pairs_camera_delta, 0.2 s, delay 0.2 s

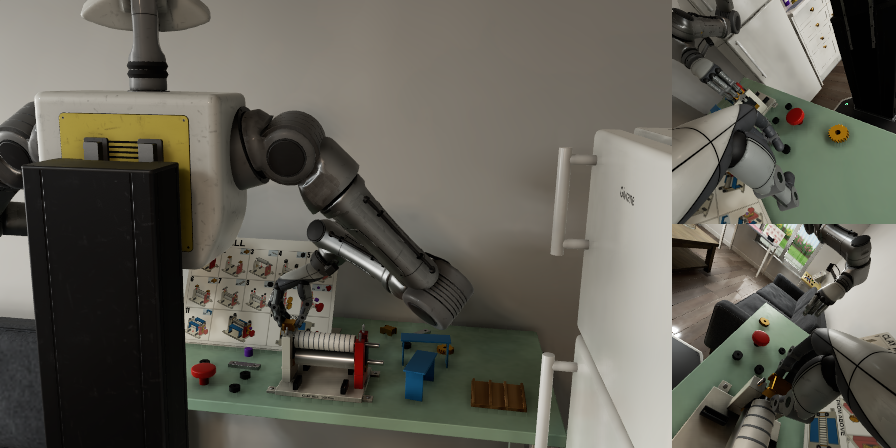R -108 226 1575, -9 97 23, -97 -13 19, 22, tips 15 31 134, 25 68 136, 7 70 135, -11 64 132. L -440 218 1667, -2 98 22, -86 -12 49, 19, tips 16 -26 122, 17 -76 123, 7 -47 80, -11 -43 71. Base. Camera 707, 1 -98 -21

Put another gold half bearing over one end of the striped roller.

R: position x=+0 y=+4 z=-1 grip=-15 thumb thumb_x=-3 thumb_y=+16 thumb_z=-5 index index_x=-1 index_y=-10 index_z=-3 middle middle_x=-1 middle_y=-6 middle_z=-2 ring ring_x=+0 ring_y=+0 ring_z=+0 | L: position x=+0 y=+0 z=+0 grip=-1 thumb thumb_x=+0 thumb_y=+0 thumb_z=+0 index index_x=+0 index_y=+0 index_z=+0 middle middle_x=+0 middle_y=+0 middle_z=+0 ring ring_x=+0 ring_y=+0 ring_z=+0 | base forward=+0 left=+0 turn_left=+0.0
